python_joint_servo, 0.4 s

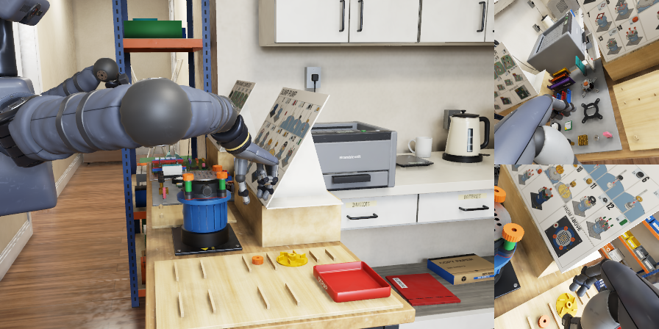R joints 118 72 -119 124 67 -54 49, 503 -273 162, 4 1 -100, 98 20 4, 34, tips 15 22 124, 24 71 125, 6 71 125, -10 41 64, -21 39 59. L joints 66 71 -41 126 70 -91 47, 471 305 240, 0 0 -100, -100 0 0, 96, tips 15 12 123, 21 -106 124, 4 -106 125, -13 -107 122, -28 -104 102. Torso joints 636. Base. Camera -62 -1149 446, 52 83 -20, 85 -53 -1
right.servo_j([2.060, 1.249, -2.073, 2.158, 1.177, -0.948, 0.852])
right.gripper.move(0.034)
right.move_thumb(0.015, 0.022, 0.124)
right.move_index(0.024, 0.071, 0.125)
right.move_middle(0.006, 0.071, 0.125)
right.move_ring(-0.010, 0.041, 0.064)
right.move_little(-0.021, 0.039, 0.059)
left.servo_j([1.149, 1.241, -0.723, 2.198, 1.225, -1.587, 0.816])
left.gripper.move(0.096)
left.move_thumb(0.015, 0.012, 0.123)
left.move_index(0.021, -0.106, 0.124)
left.move_middle(0.004, -0.106, 0.125)
left.move_ring(-0.013, -0.107, 0.122)
left.move_little(-0.028, -0.104, 0.102)
torso.move(0.636)
base.move(0.000, 0.000, 0.000)

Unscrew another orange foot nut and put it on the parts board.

right.servo_j([2.128, 0.853, -1.994, 2.156, 1.207, -1.536, 1.820])
right.move_thumb(0.016, 0.022, 0.124)
right.move_middle(0.006, 0.072, 0.125)
right.move_ring(-0.010, 0.040, 0.065)
right.move_little(-0.021, 0.039, 0.060)
left.servo_j([1.148, 1.242, -0.722, 2.195, 1.226, -1.585, 0.814])
